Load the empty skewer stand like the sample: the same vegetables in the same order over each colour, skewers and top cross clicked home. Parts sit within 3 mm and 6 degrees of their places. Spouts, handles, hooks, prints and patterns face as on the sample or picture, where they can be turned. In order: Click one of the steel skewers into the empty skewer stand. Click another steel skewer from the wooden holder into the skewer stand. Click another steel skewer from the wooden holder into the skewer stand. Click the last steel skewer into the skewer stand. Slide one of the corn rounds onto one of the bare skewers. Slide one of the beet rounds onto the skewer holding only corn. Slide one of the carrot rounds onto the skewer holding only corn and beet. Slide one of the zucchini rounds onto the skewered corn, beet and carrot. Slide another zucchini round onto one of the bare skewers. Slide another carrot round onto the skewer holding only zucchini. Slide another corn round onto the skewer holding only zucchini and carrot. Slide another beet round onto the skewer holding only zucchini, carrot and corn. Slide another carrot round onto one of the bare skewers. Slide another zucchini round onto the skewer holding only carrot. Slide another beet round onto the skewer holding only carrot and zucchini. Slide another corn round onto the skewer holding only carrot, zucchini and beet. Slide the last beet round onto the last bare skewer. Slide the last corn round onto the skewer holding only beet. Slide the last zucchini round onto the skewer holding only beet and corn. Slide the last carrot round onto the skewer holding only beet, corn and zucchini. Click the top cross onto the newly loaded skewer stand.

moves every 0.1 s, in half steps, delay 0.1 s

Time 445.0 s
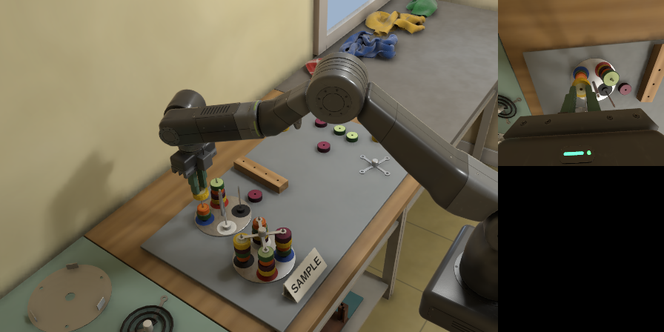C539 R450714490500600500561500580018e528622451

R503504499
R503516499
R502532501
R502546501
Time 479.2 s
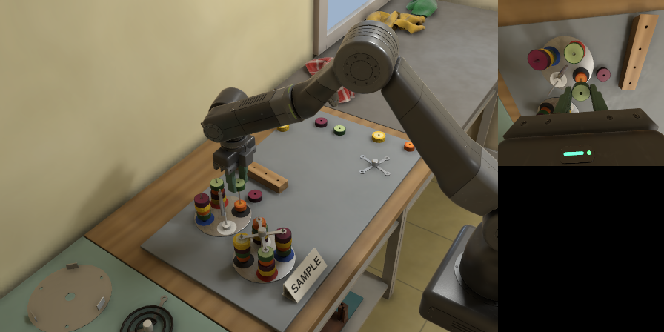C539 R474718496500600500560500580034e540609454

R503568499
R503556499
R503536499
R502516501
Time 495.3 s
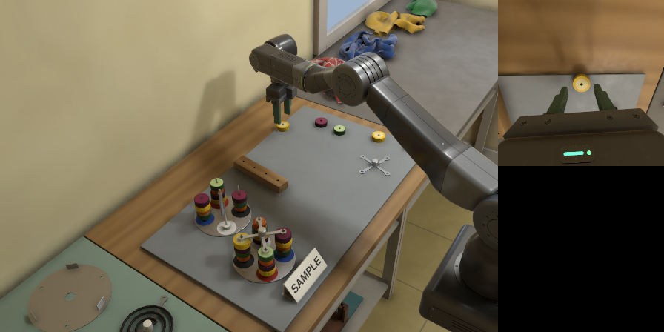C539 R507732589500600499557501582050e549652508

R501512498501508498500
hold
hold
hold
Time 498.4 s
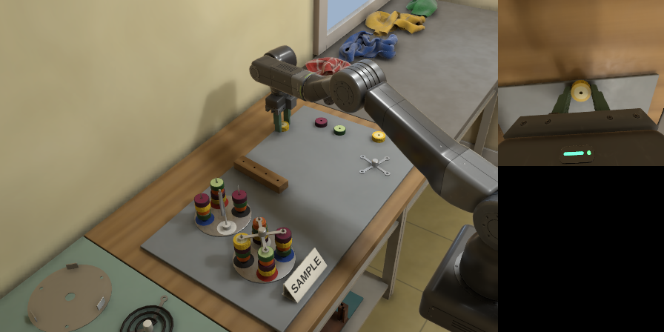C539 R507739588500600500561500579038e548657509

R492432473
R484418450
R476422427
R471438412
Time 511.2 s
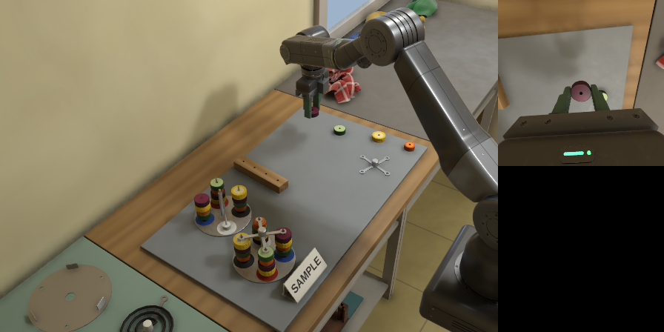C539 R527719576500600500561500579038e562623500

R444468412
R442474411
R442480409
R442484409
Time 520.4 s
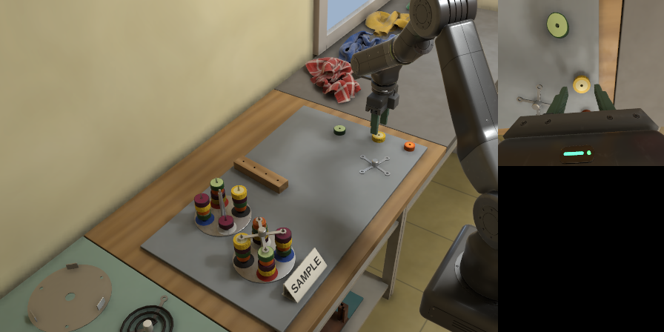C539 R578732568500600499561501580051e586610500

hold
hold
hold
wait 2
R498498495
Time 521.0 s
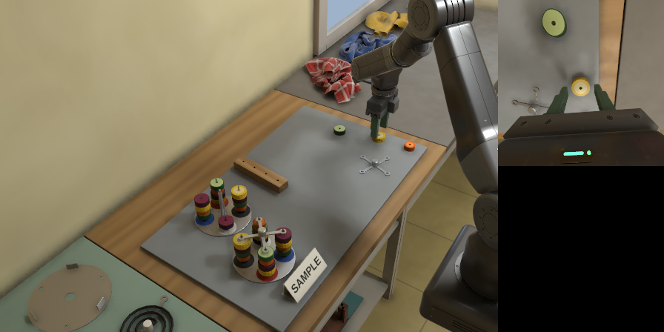C539 R578734568500600500561500580051e585611501

hold
hold
hold
R502510496500500500497
R500522494500500500496
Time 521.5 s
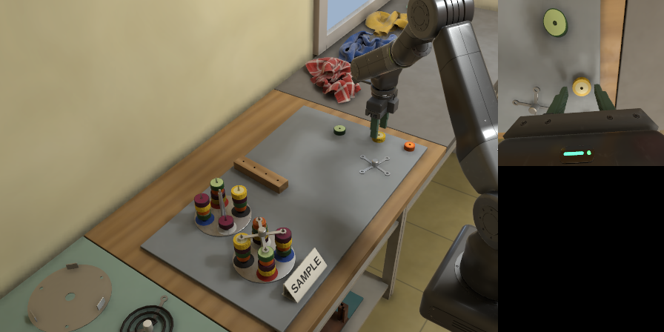C539 R578734568500600500561500580051e585611501

R500526496
R501520498
R501510498
hold
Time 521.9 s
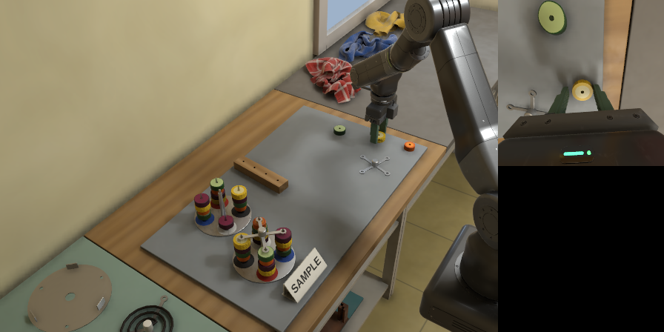C539 R578739567500600499561500580047e584614503

hold
R501498498502500501497
R501498498502500501496
hold
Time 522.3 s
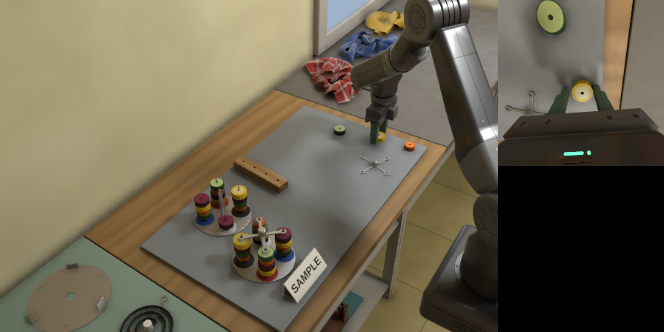C539 R578739567500600500561500580047e584614503

hold
R499498497500500500497
hold
R501498498500500500497
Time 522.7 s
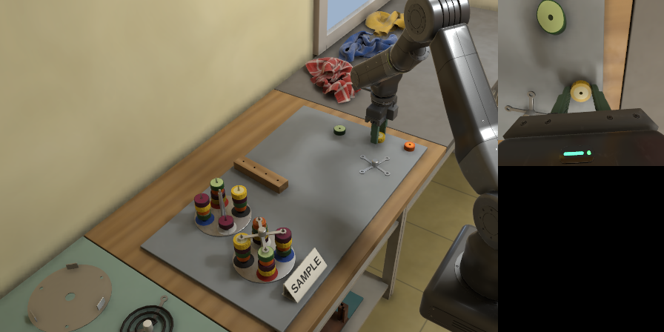C539 R578739567500600500561500580040e584614503

hold
hold
hold
R499480497
R494458493
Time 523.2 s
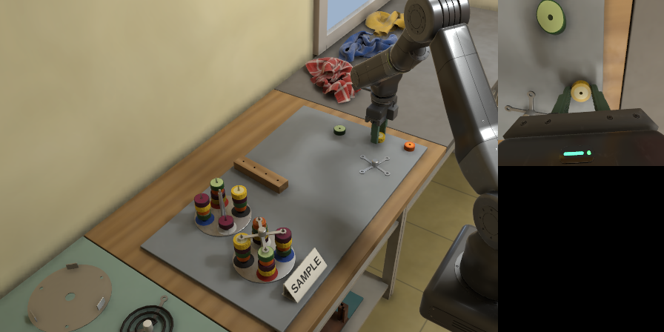C539 R578739567500600500561500580039e584614503

R478436480
R460424466
R443428455
R432442444
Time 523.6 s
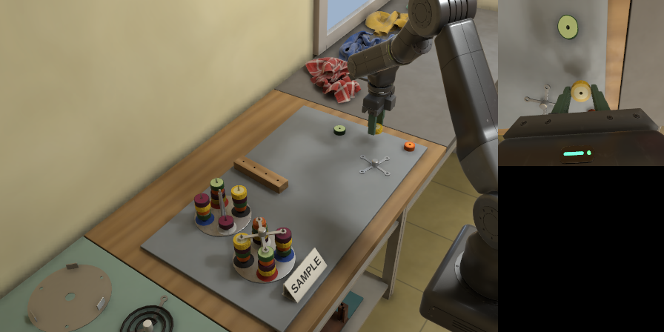C539 R573727564500600500561500579039e584606496

R424456438
R420464437
R418470436
R419474434
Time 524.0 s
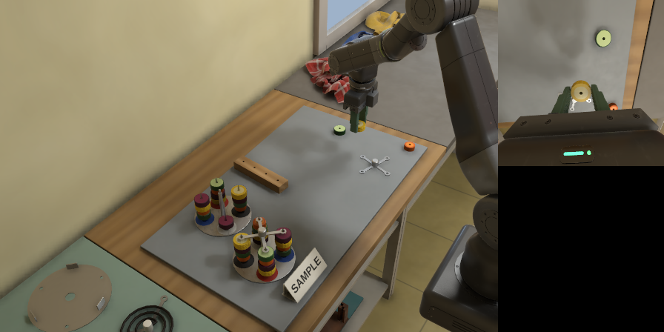C539 R557717551500600500561500580039e579599483

R417478433
R417482433
R417486433
R417488435
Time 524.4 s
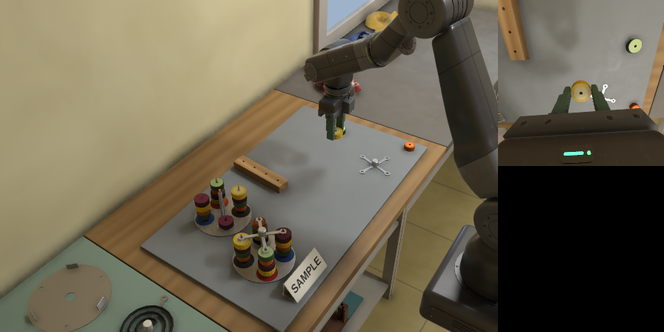C539 R539712537500600500561500579039e572595473

R417488435
R417490433
R417492433
R417496433
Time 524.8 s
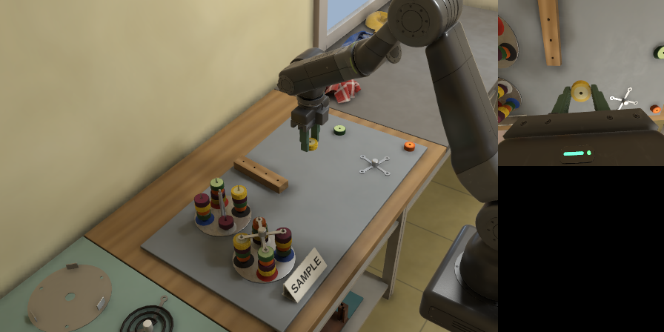C539 R520710523500600500561500579039e565595465

R417496435
R417496435
R417498433
R417500433
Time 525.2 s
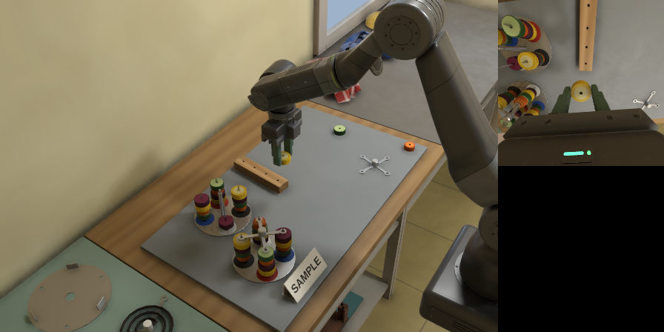C539 R501709509500600500561500579039e557597458

R417498435
R417500435
R418502436
R424506438
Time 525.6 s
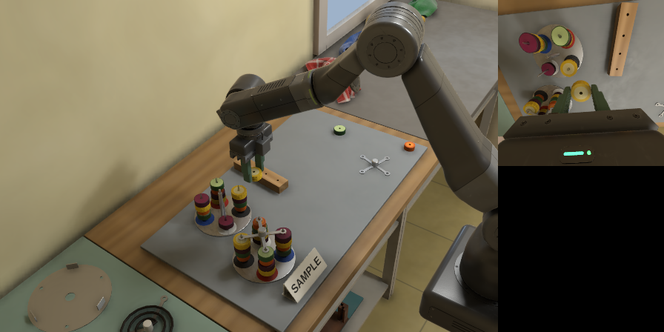C539 R482709494500600500561500579039e548601451

R433508446
R448510459
R468512474
R486512488
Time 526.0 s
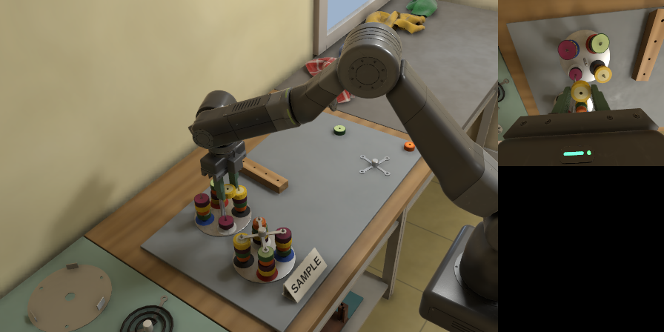C539 R467711482500600500561500579039e539607446

R497506497
hold
hold
hold
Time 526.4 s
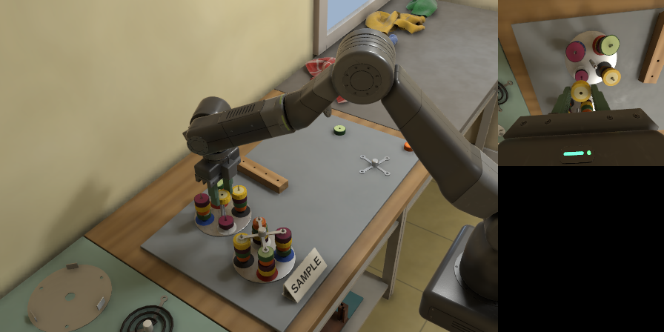C539 R465713481500600500561500580039e538608445

hold
R504498502
hold
R504498502
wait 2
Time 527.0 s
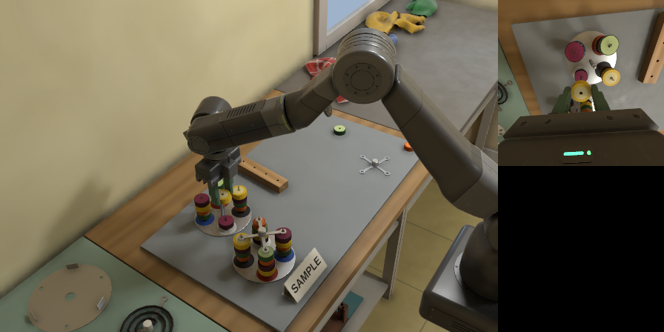C539 R465713481500600500561500580039e538608445

R502508501
R502518501
R502520501
R503516499
R503508499
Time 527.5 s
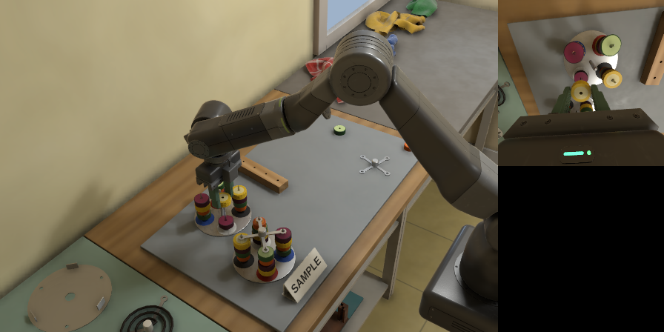C539 R465716481500600500561500580039e537610446

hold
hold
R502500501500500500507
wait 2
R503500499
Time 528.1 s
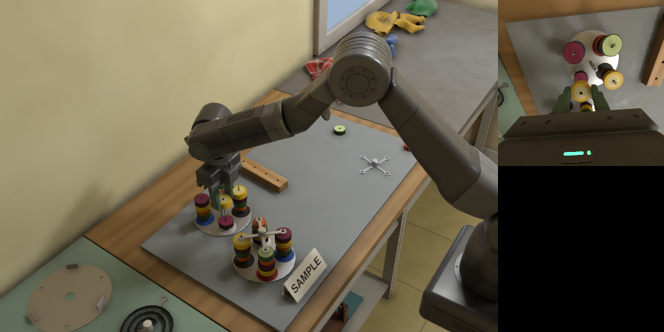C539 R465717481500600500561500580039e536610446

hold
hold
R502494501
R502486501
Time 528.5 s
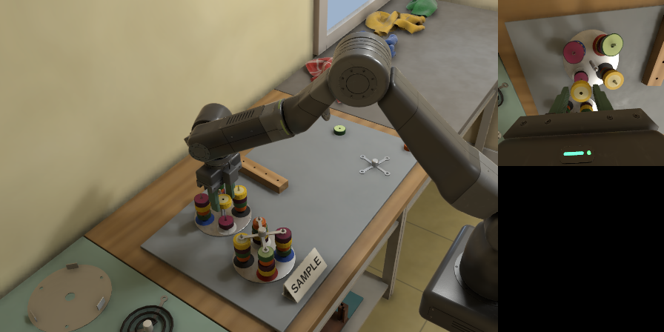C539 R465718481500600500561500580046e536610446

R502480501
R503478499
R503482499
hold
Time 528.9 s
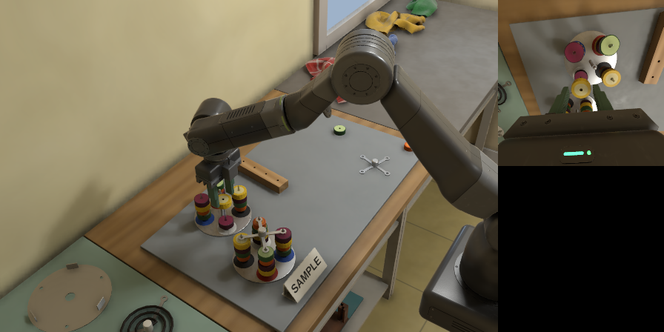C539 R465714481500600500561500580046e537609446

hold
hold
R502498501500500500472
hold
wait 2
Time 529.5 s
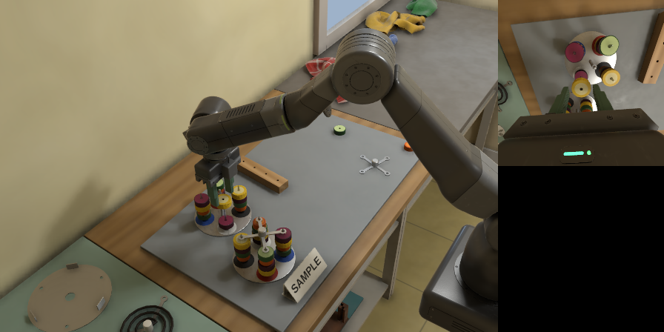C539 R465713481500600500561500580046e538609446

hold
hold
R504508500
R504522500
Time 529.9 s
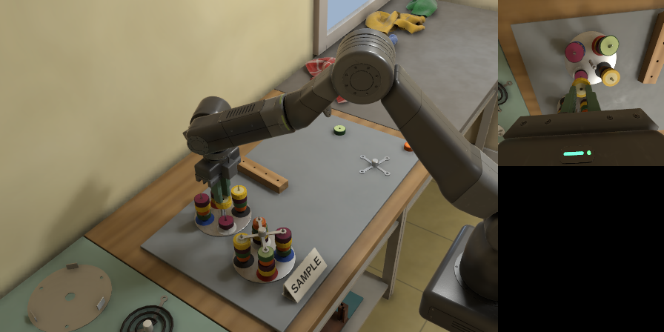C539 R465714481500600500561500580018e538609446

R502542501
R502562501
R502564501
R502550501
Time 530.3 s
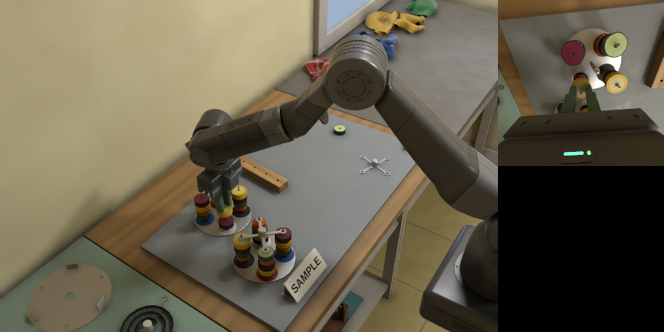C539 R465723481500600500561500580018e535612446

R503530499
R503514499
hold
hold
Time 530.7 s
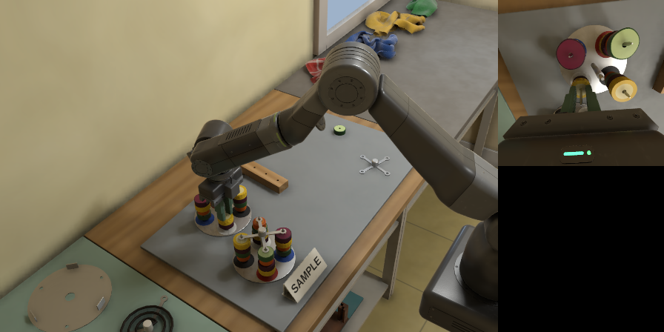C539 R465729481500600500561500580018e532615447

R502484501
R502462501
R502430501
R504408502500500500531
R508396506
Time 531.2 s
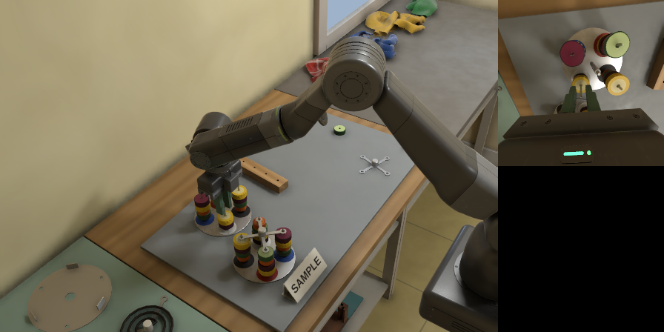C539 R465721481500600500561500580018e535611446

R512396512
R521400522
R531410535
R548438552
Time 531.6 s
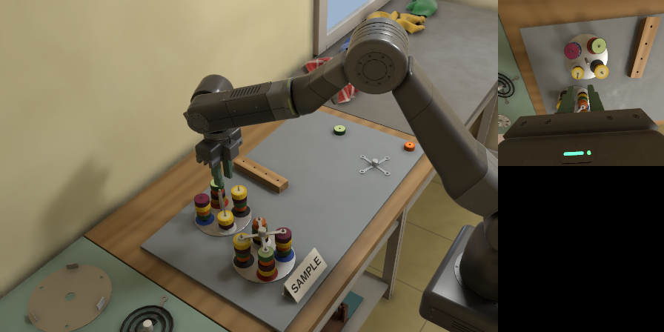C539 R468699484500600500561500579036e544603445

R560466568
R568486576
R571494579
R571500579
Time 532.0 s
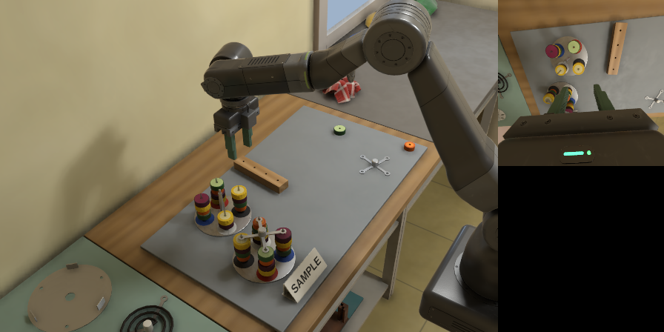C539 R479689498500600500561500580049e552598451

R569498579
R570498577
R570500577
R570500577
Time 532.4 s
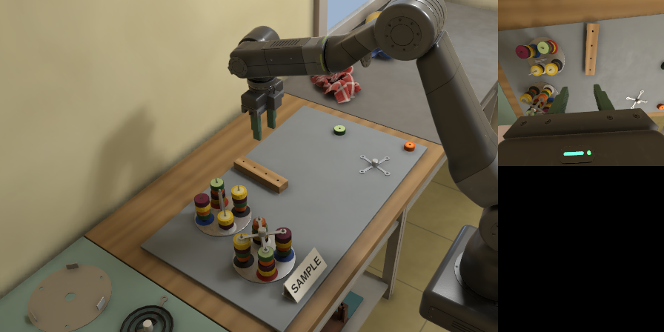C539 R495689515500600500561500580049e559596458

R570500577
R569502579
R569506579
R570510577
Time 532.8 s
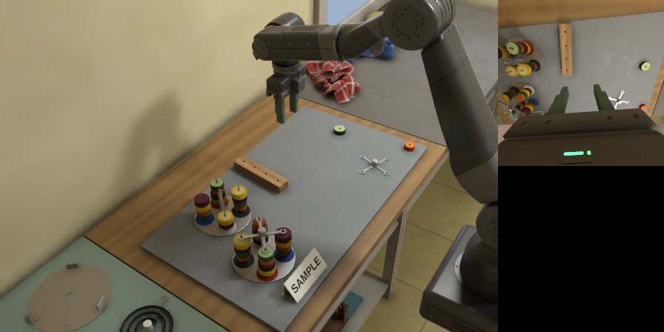C539 R510690532500600500561500580049e564596466

R570512577
R568516576
R567522573
R565530573
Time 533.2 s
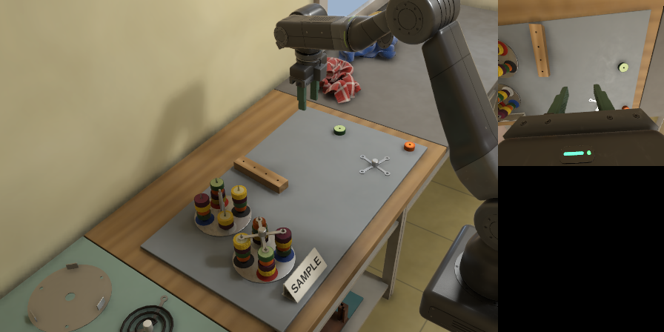C539 R525693550500600500561500580049e569599476

R563536572
R560544568
R558554563
R551566556
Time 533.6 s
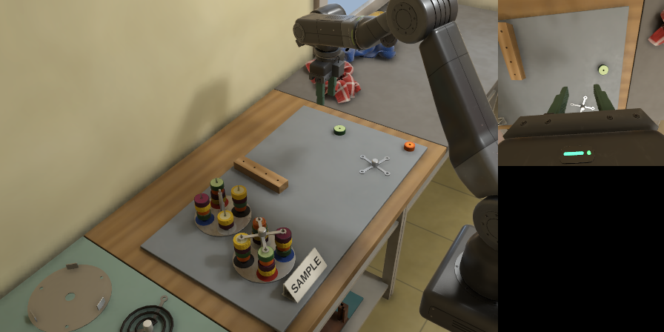C539 R539701566500600500561500580049e572605488

R544576546
R535582536
R526586526
R515578515
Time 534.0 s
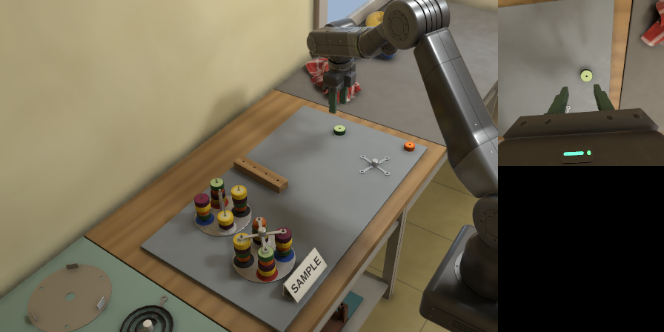C539 R549718577500600500561500580049e573615499

R508562506
R503542499
R501524498
R501510498
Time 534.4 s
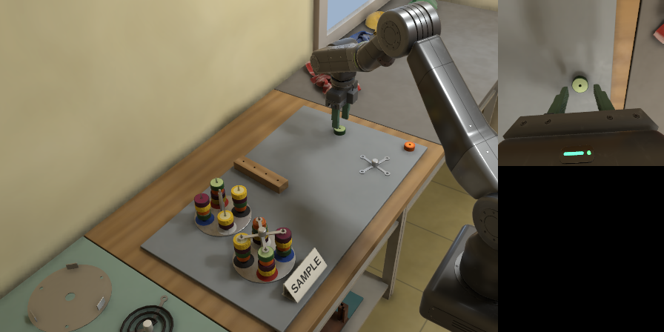C539 R551732579500600500561500580049e571622505

R501502498
hold
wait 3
R498496495
hold
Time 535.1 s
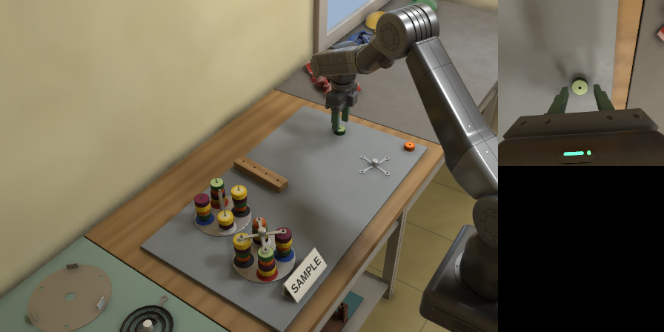C539 R551734580500600500561500580049e571623505

hold
hold
R499512497500500500497
R498522495
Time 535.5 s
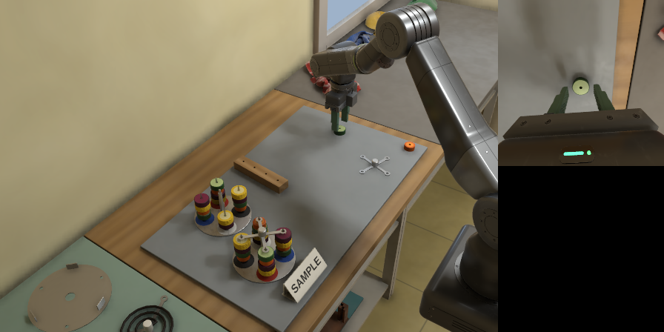C539 R550734579500600500561500580049e571623505

R498524495
R499518497
R501510498500500500497
R501502498
